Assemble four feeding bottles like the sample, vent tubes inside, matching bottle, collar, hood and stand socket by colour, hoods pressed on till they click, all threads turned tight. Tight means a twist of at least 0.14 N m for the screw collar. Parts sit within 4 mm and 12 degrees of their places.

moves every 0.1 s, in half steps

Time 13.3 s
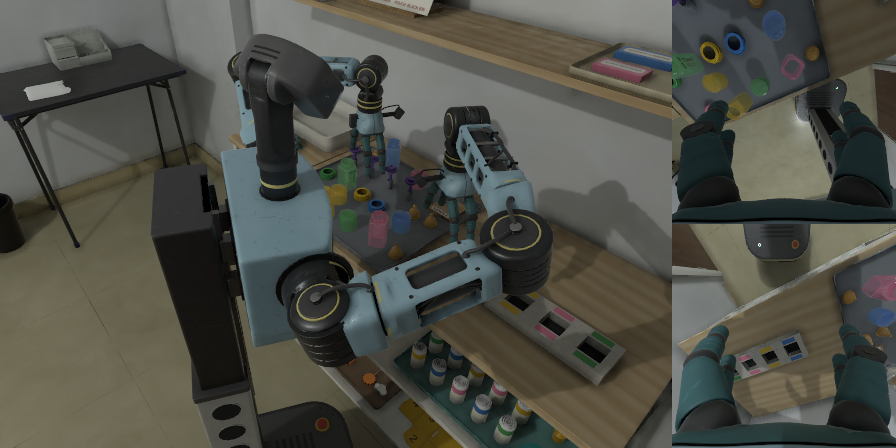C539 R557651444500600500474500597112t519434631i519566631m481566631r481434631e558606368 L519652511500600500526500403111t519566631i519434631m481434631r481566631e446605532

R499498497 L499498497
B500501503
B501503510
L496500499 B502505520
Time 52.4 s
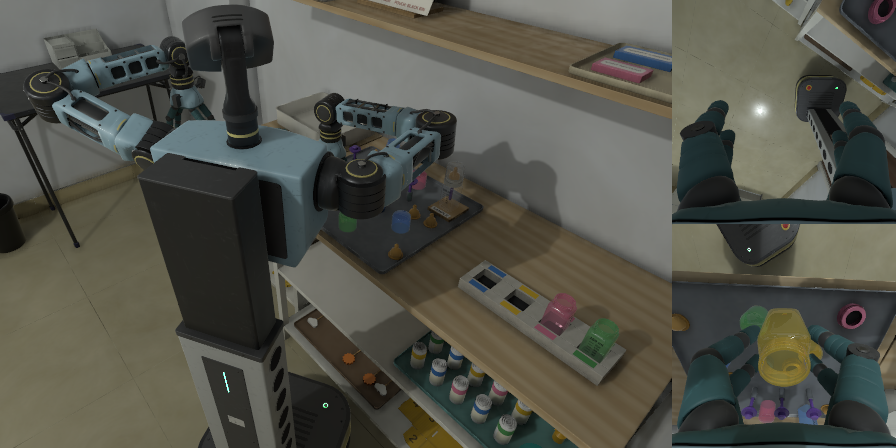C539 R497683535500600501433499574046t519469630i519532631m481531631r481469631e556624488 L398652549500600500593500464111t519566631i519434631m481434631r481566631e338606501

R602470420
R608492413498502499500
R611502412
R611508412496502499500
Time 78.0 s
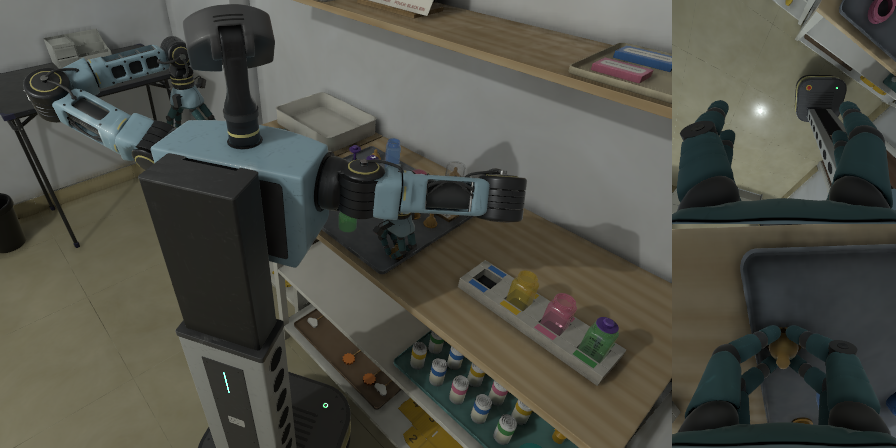C539 R541718495500600500438500578004t519489630i519510629m481512629r481488630e579632436 L398652548500600500593500464111t519566631i519434631m481434631r481566631e339605501

hold
R504482493m500495499
R512462483500502500500r500505499
R533448456500504500500
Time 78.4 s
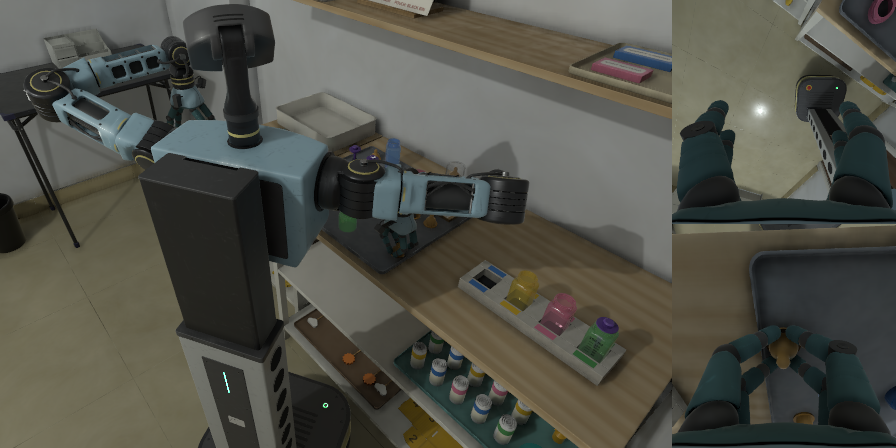C539 R542716494500600500438500578004t519489630i519510629m481511630r481488629e579631434 L398652549500600500593500464111t519566631i519434631m481434631r481566631e339605501

R553446429502506501500
R571452405500508500500i500497499
R581458394500508500500i500498500m500497499r500503499e443498339
R588462392500508500500t500501500i500499500m500498499r500502499e426504346
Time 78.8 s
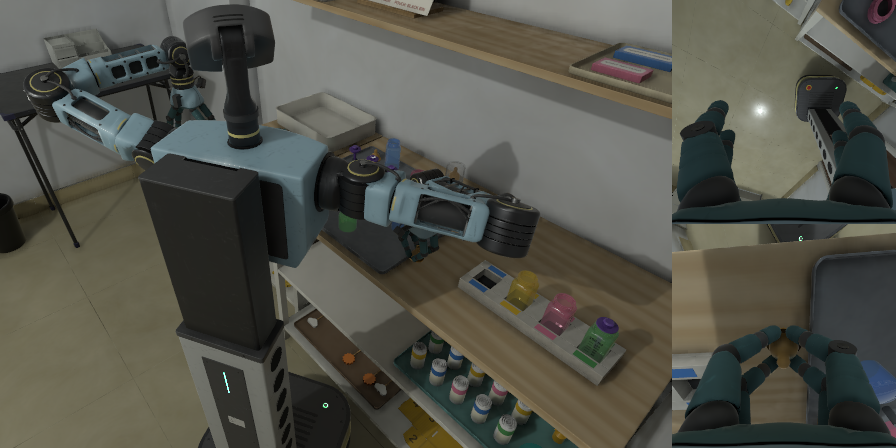C539 R553707480500600501441499581004t519489630i519510629m481511630r481489630e574629410 L398651548500600500593500464111t519566631i519434631m481434631r481566631e339605501

R588464392498508499500i500499500m500499499r500501499e415508359
R589466394498508499500t500500501i500501500e412502381
R591466395498506499500t500499500m500500501r500499500e414498403
R594466398498506499500t500499500i500502500e420500422
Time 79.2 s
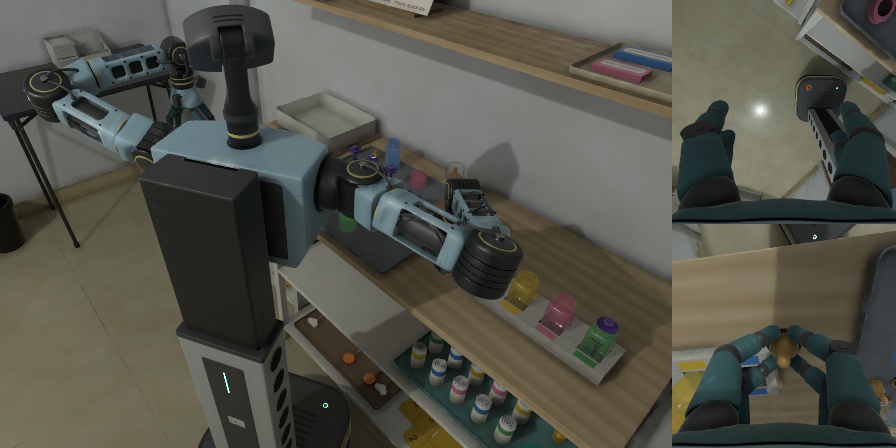C539 R570700460499600501445499584006t519489630i519511630m481512630r481488630e559630388 L398651548500600500593500464111t519566631i519434631m481434631r481566631e339605501

R598466399499508497500m500501500e431500442
R601466402499508497500e445498457
R603464403498508499500t500501500i500499500m500498499r500502500e461498472
R606464408498508499500t500503499i500496499m500495498r500504499e476500484
